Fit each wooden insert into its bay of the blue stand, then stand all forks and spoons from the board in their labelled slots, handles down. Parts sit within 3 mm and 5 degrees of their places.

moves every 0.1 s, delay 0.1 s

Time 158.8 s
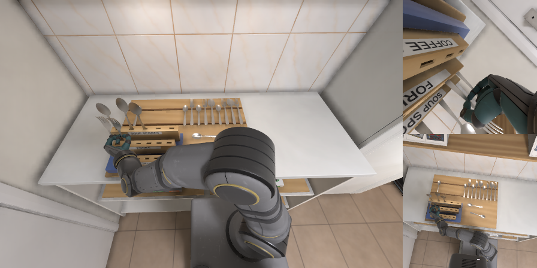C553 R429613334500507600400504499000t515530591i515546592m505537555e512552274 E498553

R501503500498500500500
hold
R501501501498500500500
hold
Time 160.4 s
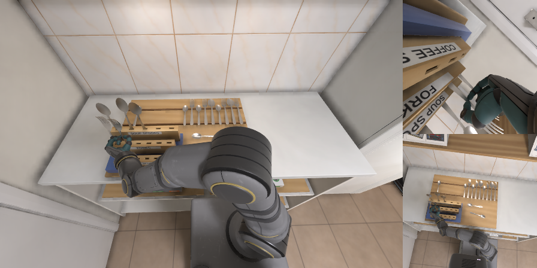C554 R427614332497508600400504497001t514529591i516548592m505537555e511553274 E498553

Ri499505500m500500504
Rm500500505
Rm500500505
hold
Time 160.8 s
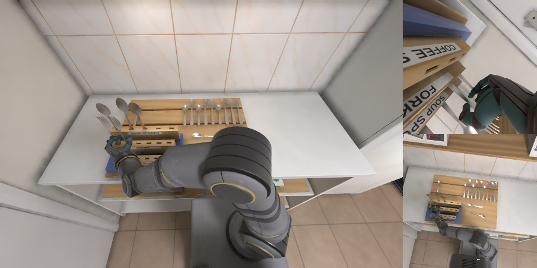C553 R429614334500508600400504499007t514525591i515553592m505536559e512552274 E498553

Rm500500502
hold
hold
hold
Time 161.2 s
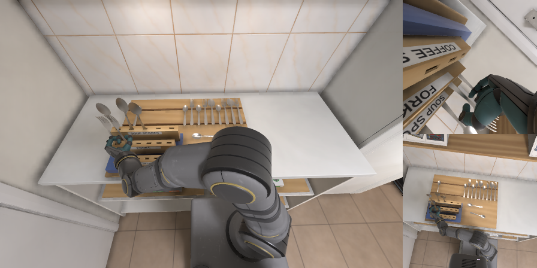C553 R429614334500508600400504499007t514525591i515554592m505536562e512552274 E498553

hold
R501500498
R501500494
R502500486
R504500481499500500500
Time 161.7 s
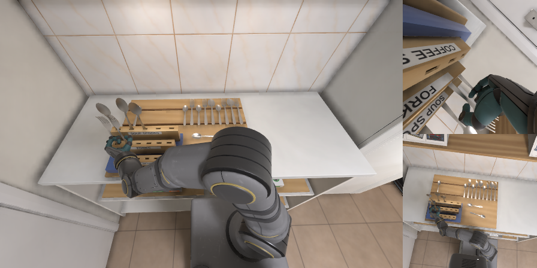C554 R427614331497508600400504497007t514525591i515554592m505536562e511553274 E498553

R513499485494499500500
R525497495488499499500
R539497509481499498500
R549497521477499497500
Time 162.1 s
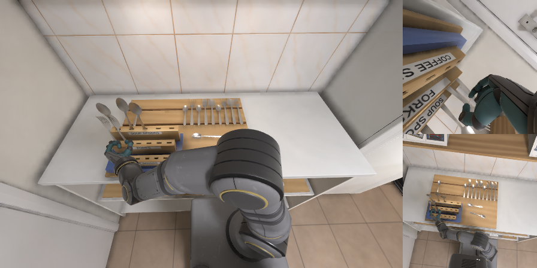C553 R432614329499513599400504498007t514525591i515554592m505536562e515550272 E498553

R554498531475500497500
R555499538474501497500
R553501544473503497500
R549502548473504497500
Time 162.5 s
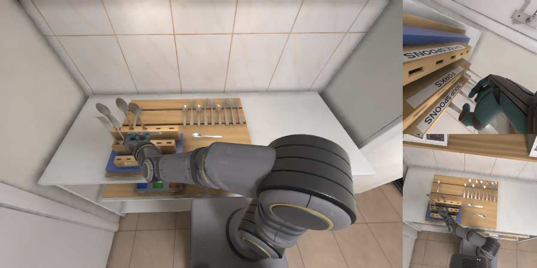C553 R448611336497536593400506495007t514525591i515554592m505536562e532543267 E498553

R544504551474505497500
R539506554474506497500
R534508556475506497500
R530511559474507497500e483507539
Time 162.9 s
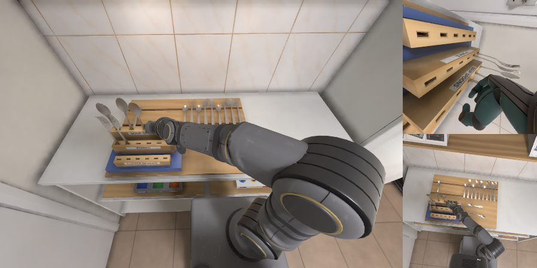C553 R462612350503561580400508498007t514525591i515554592m505536562e535542267 E498553

R526514560474507498500e482511549
R523516560474507499500
R520518556474505500500
R517520553474503501500
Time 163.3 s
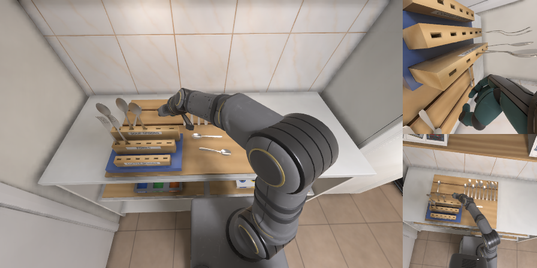C553 R470617368510580560401511502007t514525591i515554592m505536562e530545280 E498553

R516522548474502502500
R515523543474500504500
R515525536474499505500
R515527530475498506500
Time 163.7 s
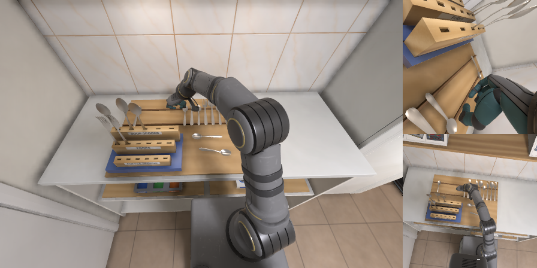C553 R475624382510593535401510502007t514525591i515554592m505536562e525555299 E498553

R514531523477498505500
R512533516480498504500
R508532509486498503500
R505528504
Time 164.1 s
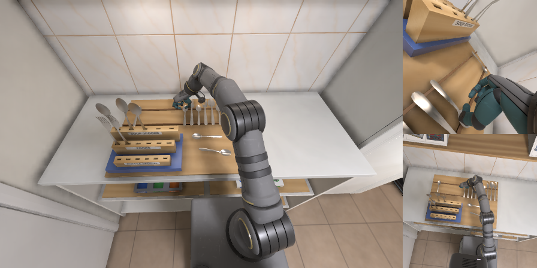C553 R479633389505599510400505498007t514525591i515554592m505536562e525570315 E498553

R502519501
hold
hold
hold
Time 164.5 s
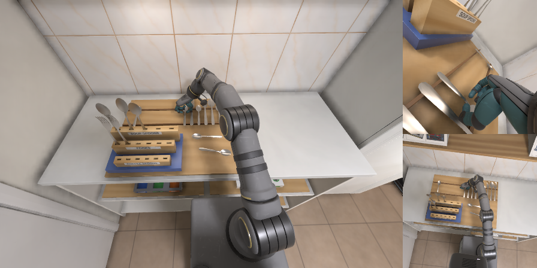C553 R480640390503600503400503497007t514525591i515554592m505536562e526577319 E498553

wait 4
R500499499
hold
hold
hold
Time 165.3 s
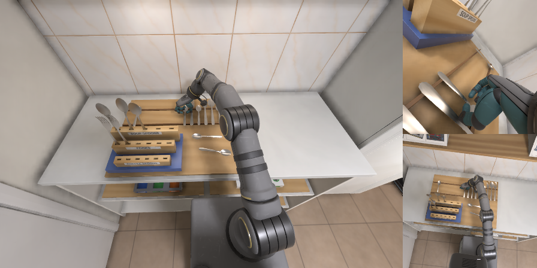C553 R480641390503600503400503497007t514525591i515554592m505536562e526577319 E498553

R500503499t500502500i500497500
R500505498t501505500i501495500
R500505498i501495500
R500503499i501494500
Rt500502500i501495500
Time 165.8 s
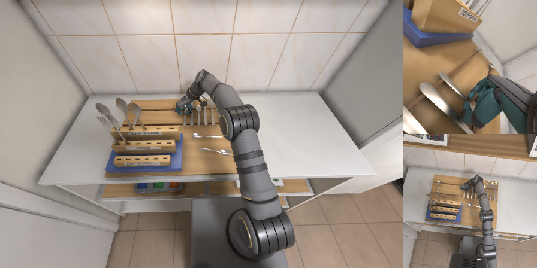C553 R479642389503600503400503497002t515529591i515550592m505536562e526577319 E498553

Rt500502500i501495500
Rt500499499i500499499
Rt500502497i500497497m500500498
Rm500500497
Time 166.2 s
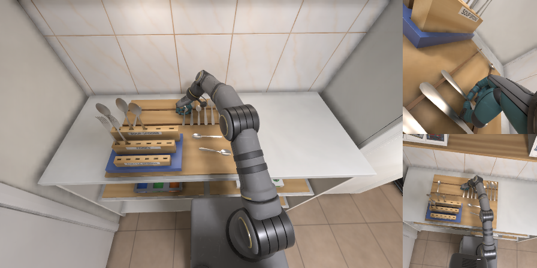C553 R479642389503600503400503497000t515529591i516546593m505536562e525577319 E498553

Rt500504498i500496498
Rm500500497
hold
Rm500500497
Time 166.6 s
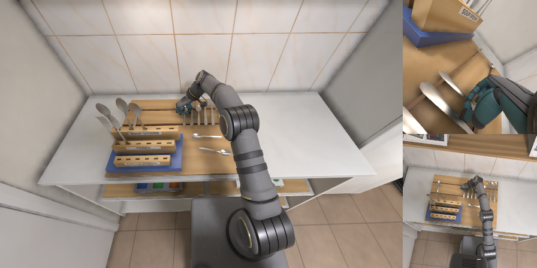C553 R479642389503600503400503497000t515530590i516545591m505537558e525577319 E498553

R501496500
R501492500
R500481498502499501500
R499470496505498502500
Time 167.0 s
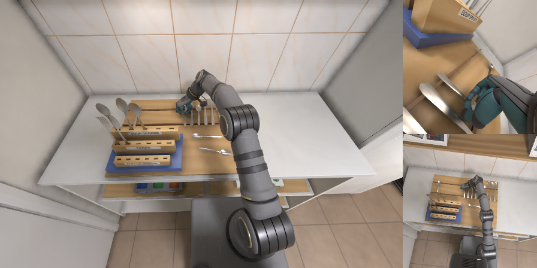C553 R479641389503600503400503497000t515530589i516545591m506537556e525576319 E498553

R497455490512497502500
R494443482517497502500
R491436475522497502500t501503500m500501499
R489433469524497502500
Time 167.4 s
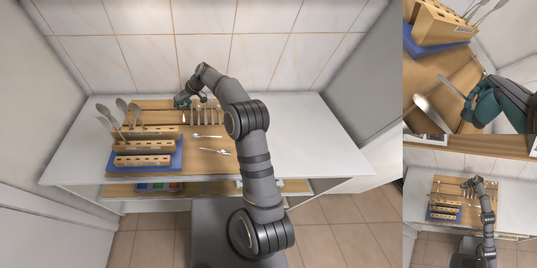C553 R478628387501599516400502494000t515530589i516545591m506537556e527567313 E498553

R488434465525497501500
R486435462525498500500
R485438459525499500500
R483441457525499500500
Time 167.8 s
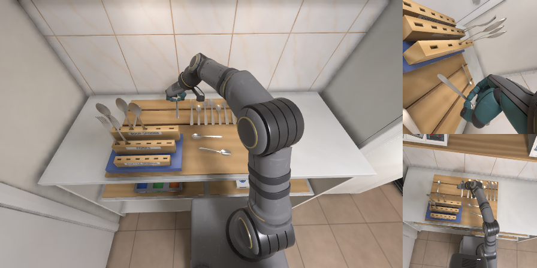C553 R474607377499591541400502492000t515531590i516545592m506537555e530551295 E498553

R482444454526500500500
R480448452526500500500
R479453450526499500500
R477459448526499500500
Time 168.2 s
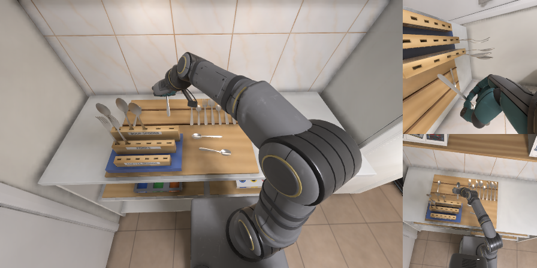C553 R468590364499576564400504493000t515531590i516545592m506537555e534543274 E498553

R474467446525497501500
R471475444525496502500
R468486443524493504500
R466496444523491505500
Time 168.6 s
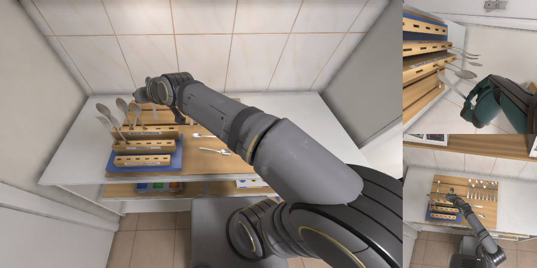C553 R460579348496556583400505492000t515531590i516545592m506537555e539543257 E498553

R464507447522488506500
R464516452520485507500
R464524458518483508500
R466528464516481508500
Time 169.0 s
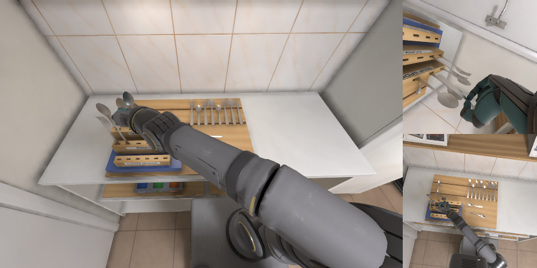C553 R448580332483535592402502480000t515531590i516545592m506537555e541544248 E498553

R468531469514480509500
R469533473514479509500
R471533477513478509500
R472533480513478508500
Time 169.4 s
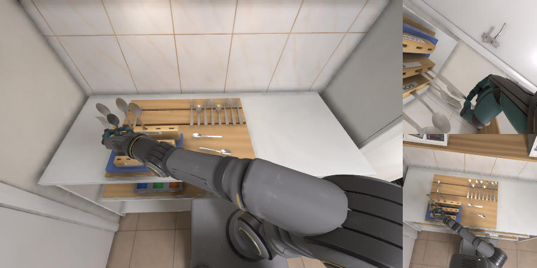C553 R437589323461518591408499461000t515531590i516545592m506537555e541543255 E498553

R474531484513478508500
R477530487514479508500
R482526491514482508500
R487523495513485507500
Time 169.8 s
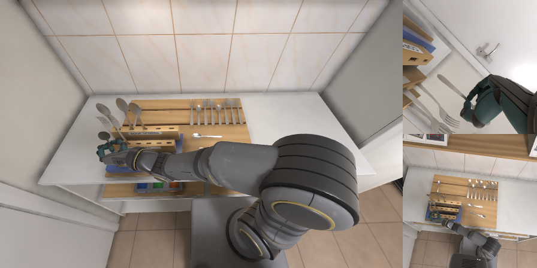C553 R428599317441502581419499441000t515531590i516545592m506537555e531543267 E498553

R492521499509490505500
R496519503
R499514503
R501508503501499501500
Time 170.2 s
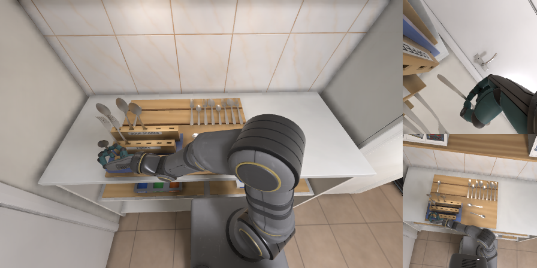C553 R425605316433491574426501433000t515531590i516545592m506537555e524546278 E498553

hold
hold
hold
hold
hold
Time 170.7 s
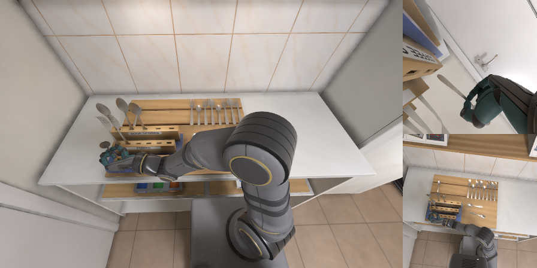C553 R425606317433490573426501432000t515531590i516545592m506537555e522547280 E498553

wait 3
R500499501499507499500
R499499501497515498500
R498499501496521498500
R498500500495523498500
R498500500495524497500
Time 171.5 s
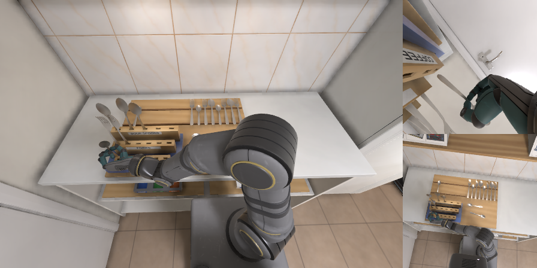C553 R425606317441492581419500441000t515531590i516545592m506537555e522547279 E498553

R497500500495525497500
R497500500495525497500
R497500500495525497500
R498500501495525497500
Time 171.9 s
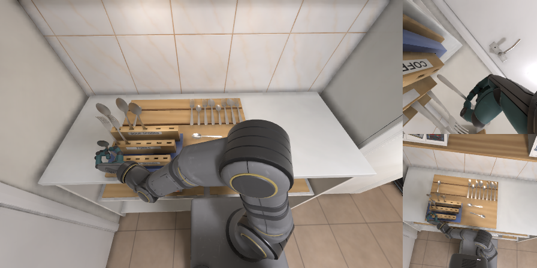C553 R425606318464498593407500464000t515531590i516545592m506537555e519547276 E498553

R498501501495524497500e483508505
R499504501496517498500
R500506501497510499500
R501507501
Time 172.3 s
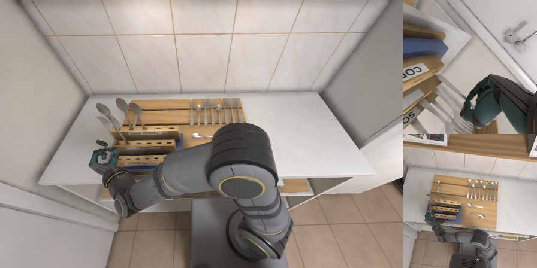C553 R423610315486503599401502486000t515531590i516545592m506537555e513552275 E498553

R501507502498502500500
R501505502
hold
hold
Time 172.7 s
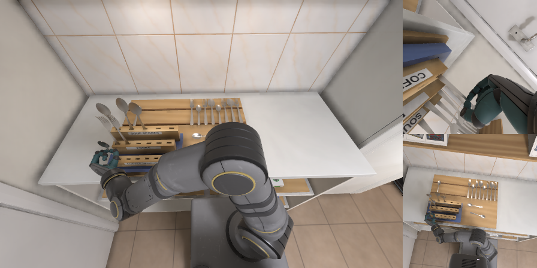C553 R423612316490505599401502490000t515531590i516545592m506537555e511553276 E498553

hold
hold
R501507503498500500500
R500515504496500500500
R500520504497500500500
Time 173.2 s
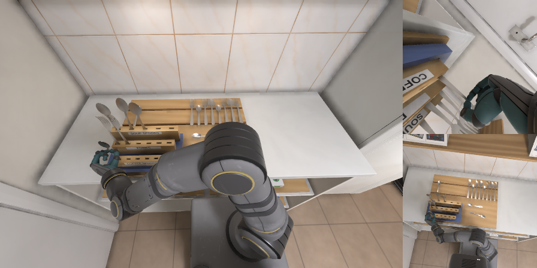C553 R423613316490506599401502490000t515531590i516545592m506537555e511553277 E498553

R501520503499500500500
R501516501501500500500
R501512501
R501507501499500500500
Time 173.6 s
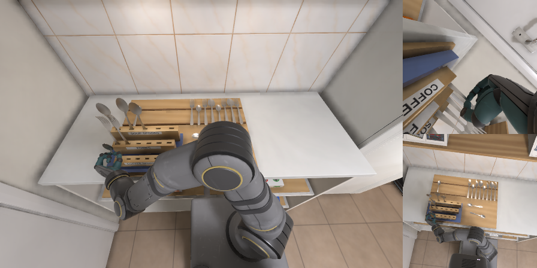C553 R423619317490508599401502490000t515531590i516545592m506537555e508555279 E498553

R501503501497500500500
hold
hold
hold
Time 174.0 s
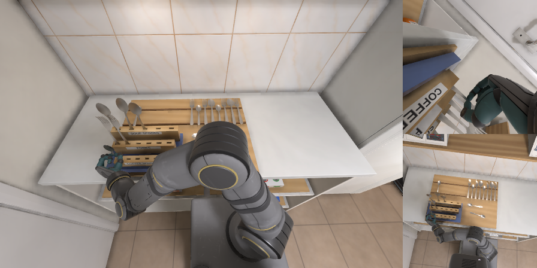C553 R424617320491509599400502491000t515531590i516545592m506537555e508553281 E498553

hold
hold
R501501500
hold
hold
hold
R501499501
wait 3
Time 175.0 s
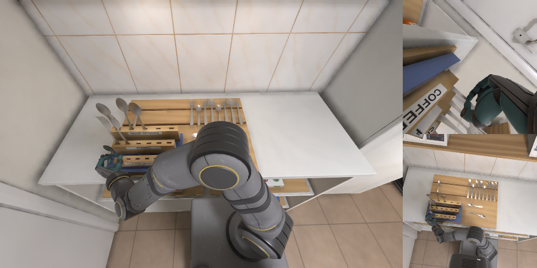C553 R424617319491510599400502491000t514531590i516545592m506537555e509553281 E498553

Rt501502499
Rt500501499i500498499
Rt500499500i500501500
Rt500499500
Rt500498500i500502500
Rt500497500i499503500
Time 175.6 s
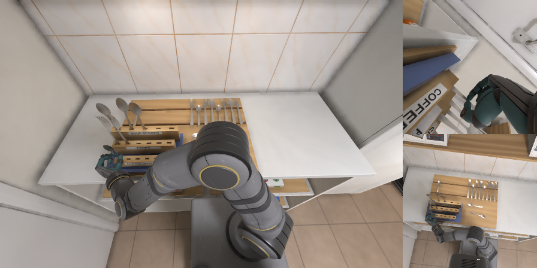C553 R422620317490510599401502490000t514530590i516546592m506537555e508556279 E498553

Rt500496500i499506500m500500502
Rt500498500m500499504
Rm500500505
Rm500500505
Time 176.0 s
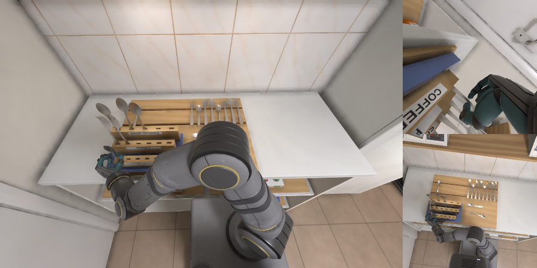C553 R422620317490510599401502490005t514527590i515551592m506537558e508556279 E498553

hold
hold
R501500497t500499500i500501500
R502501493
R502501486
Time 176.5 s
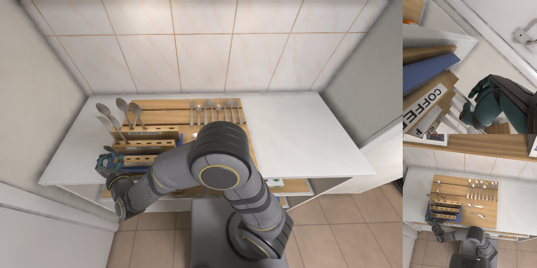C553 R422620316490510599401502490006t514526590i515552592m506537562e508556279 E498553

R504498481
R510487480496499502500
R518473484492499503500
R528458496489499505500
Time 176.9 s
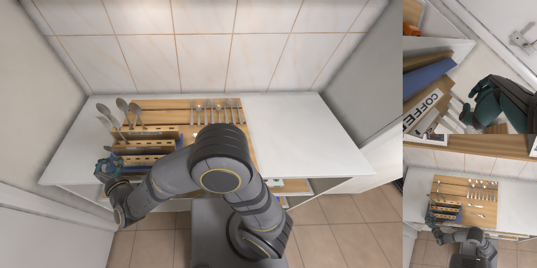C553 R423620312490510599401502490007t514526590i515553592m506537562e508555277 E498553

R535448509487499507500
R539444521487499507500
R540443529487500507500
R540446536487500507500
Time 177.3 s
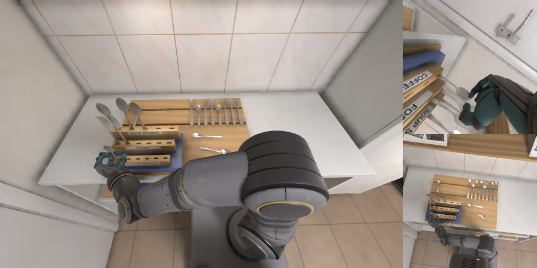C553 R432606312487522597401494488007t514526590i515553592m506537562e526547266 E498553

R540448541486501507500
R539453546485501506500
R539458551484502504500
R538467557482502502500
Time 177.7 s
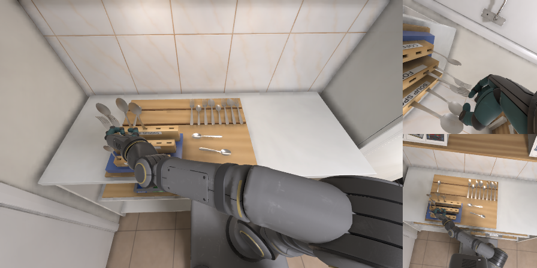C553 R445588326487534593401486491007t514526590i515553592m506537562e542543254 E498553

R536475562481503501500
R533488566479503499500
R531500568477503498500
R529513567476503496500
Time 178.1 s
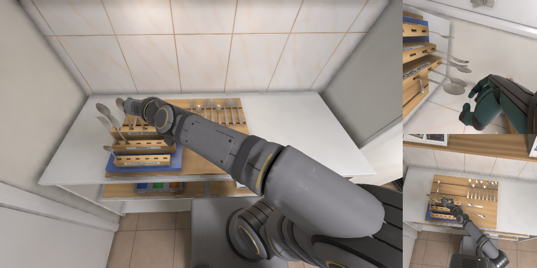C553 R456580344489552585401483497007t514526590i515553592m506537562e542543253 E498553

R527524565475502494500
R526534561475502493500
R525541557475501492500
R525546553476500493500
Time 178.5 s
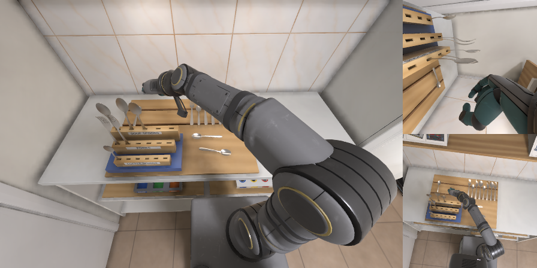C553 R464586363494572569401489503007t514526590i515553592m506537562e535543268 E498553

R525549550476499493500
R525552547476499493500
R527554544475498494500
R529555541475497494500
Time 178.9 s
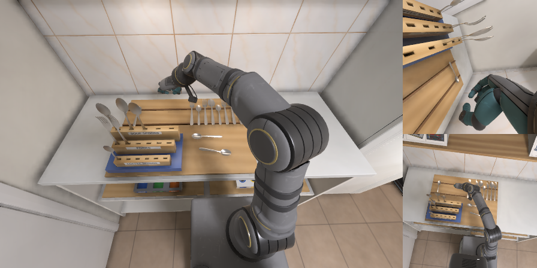C553 R471601378500588548400497504007t514526590i515553592m506537562e532548288 E498553

R531556538475497495500
R532558534476496496500
R532560530477497498500
R527559523480497499500
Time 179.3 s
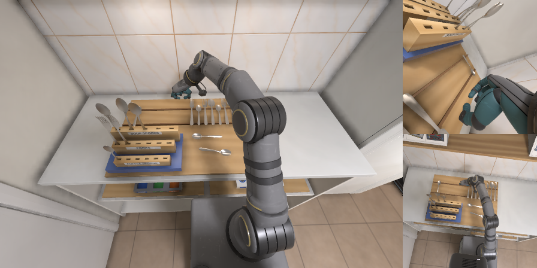C553 R480618390504597523400504501007t514526590i515553592m506537562e530562308 E498553

R521555516485498499500
R513546509491499500500
R507534504
R503521501
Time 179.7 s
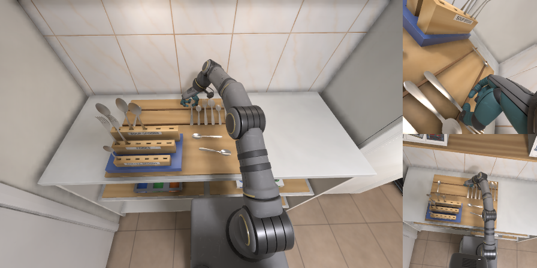C553 R487636395505600505400505497007t514526590i515553592m506537562e530580321 E498553

hold
hold
hold
hold
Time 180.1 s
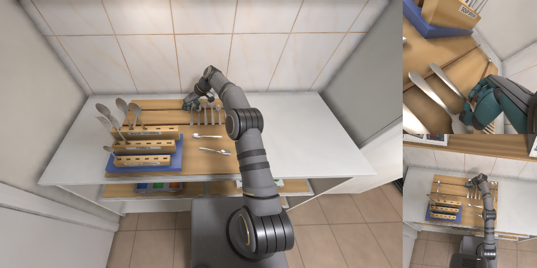C553 R488641395505600503400505497007t514526590i515553592m506537562e531582322 E498553

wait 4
R500499499
hold
hold
hold
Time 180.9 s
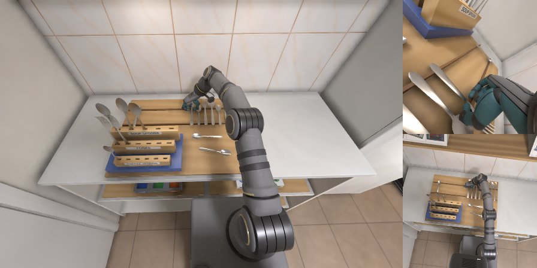C553 R488641395505600503400505497007t514526590i515553592m506537562e531582322 E498553

hold
R500503499t501505500i501495500
R500506498
Rt500504500i500495500
Rt500498500i500495500
Rt500498500i500499499
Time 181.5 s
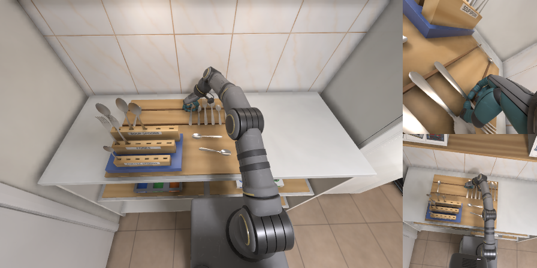C553 R488642395505600504400505497001t515530590i516549592m506537562e531582322 E498553

Rt500501499i500497498m500499499
Rm500500497
Rt500504499i500497499
Rm500500497
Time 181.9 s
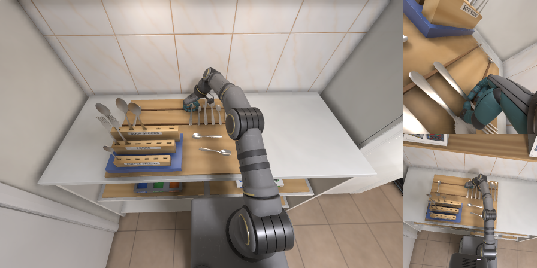C553 R488642395505600504400505497001t515528590i516547591m506537561e531582322 E498553

Rm500500497
hold
Rm500500497
Rt501503499
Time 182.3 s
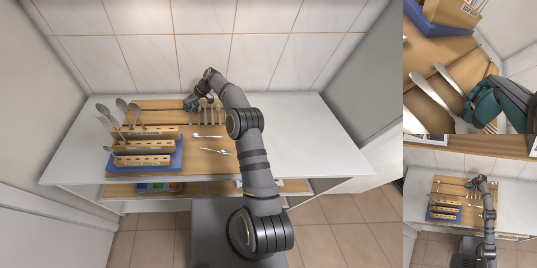C553 R488642395505600504400505497000t514529590i515547591m506537557e531582322 E498553

R500497500
R500492500
R500481499502500499500
R500469497504499499500
R497454491511499497500
